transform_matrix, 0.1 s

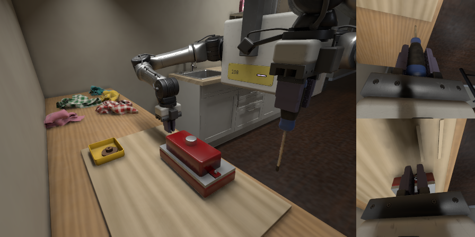R 393 -144 88, -1 -1 -100, -100 3 1, 9. L 407 303 318, 0 0 -100, -100 3 0, 29. Base. Camera 761 436 427, -53 -75 -40, -80 59 -3
right matrix: -0.033 -0.999 -0.006 0.393 -0.999 0.033 -0.007 -0.144 0.007 0.006 -1.000 0.088; gripper: 0.009
left matrix: -0.030 -1.000 0.000 0.407 -1.000 0.030 0.000 0.303 0.000 0.000 -1.000 0.318; gripper: 0.029
base: 0.000 0.000 0.000

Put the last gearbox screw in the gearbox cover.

right matrix: -0.033 -0.999 0.004 0.415 -0.999 0.033 0.001 -0.103 -0.001 -0.004 -1.000 0.103; gripper: 0.000
left matrix: -0.030 -1.000 0.000 0.407 -1.000 0.030 -0.001 0.303 0.001 0.000 -1.000 0.318; gripper: 0.000
